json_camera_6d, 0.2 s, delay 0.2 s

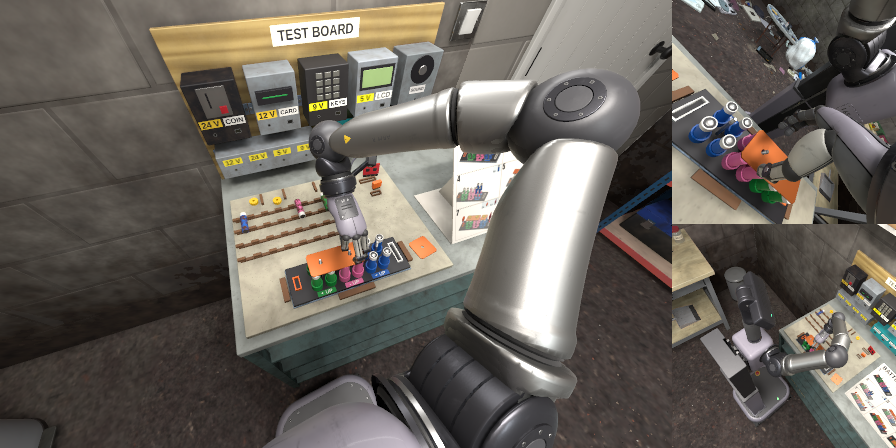R 34 40 496, 0 62 79, 34 74 -58, 55, tips 12 5 104, 20 73 105, 5 73 105, -8 34 55. Base. Head -25 52. Camera 1386, 0 -62 -79
{"arm": {"position": [0.034, 0.040, 0.496], "rotation": [0.942, -0.266, 0.204, 0.335, 0.741, -0.582], "gripper": 0.055, "thumb": [0.012, 0.005, 0.104], "index": [0.020, 0.073, 0.105], "middle": [0.005, 0.073, 0.105], "ring": [-0.008, 0.034, 0.055]}, "base": [0.000, 0.000, 0.000], "head": [-0.438, 0.908]}

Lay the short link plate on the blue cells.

{"arm": {"position": [0.143, 0.031, 0.544], "rotation": [0.909, -0.334, 0.249, 0.416, 0.713, -0.564], "gripper": 0.055, "thumb": [0.012, 0.005, 0.104], "index": [0.020, 0.073, 0.105], "middle": [0.005, 0.073, 0.105], "ring": [-0.008, 0.033, 0.055]}, "base": [0.000, 0.000, 0.000], "head": [-0.438, 0.908]}
